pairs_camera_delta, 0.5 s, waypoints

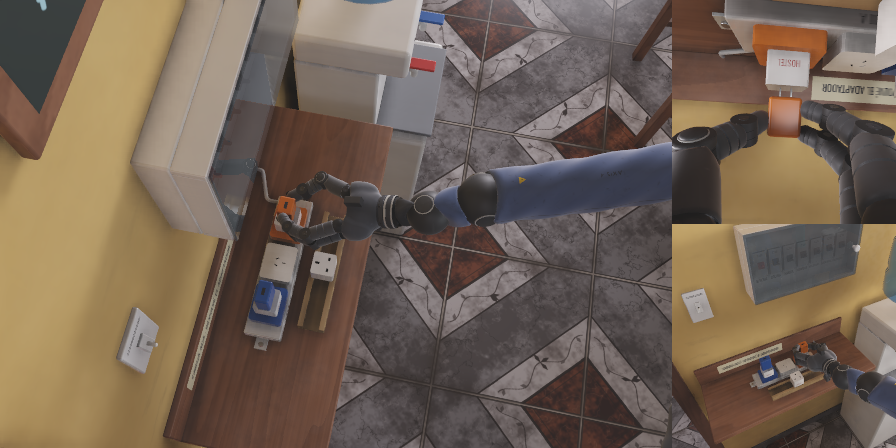R -80 -28 1315, -92 -3 40, -18 92 -35, 30, tips 0 -26 175, 15 26 178, -15 26 178. Base. Camera 2210, -1 -36 -93

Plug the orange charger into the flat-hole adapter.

position x=+1 y=+5 z=+14 rotation rx=-0.1 ry=+0.2 rz=-0.1 grip=-15 thumb thumb_x=+0 thumb_y=+25 thumb_z=-10 index index_x=+0 index_y=-22 index_z=-8 middle middle_x=+0 middle_y=-21 middle_z=-8
